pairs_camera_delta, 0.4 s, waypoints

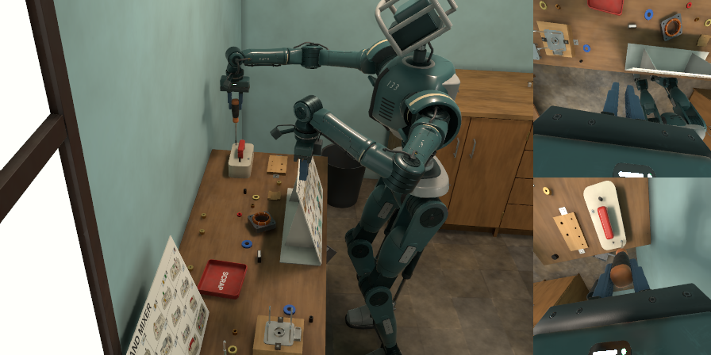R -123 -283 2242, -2 82 58, -100 -5 5, 28. L 106 -10 1618, -2 83 56, 22 -55 81, 13. Base. Camera 1275, 2 -82 -56

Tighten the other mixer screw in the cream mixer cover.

R: position x=-1 y=+0 z=+0 rotation rx=+0.8 ry=-44.5 rz=-31.6 grip=-28 | L: position x=+0 y=+0 z=+0
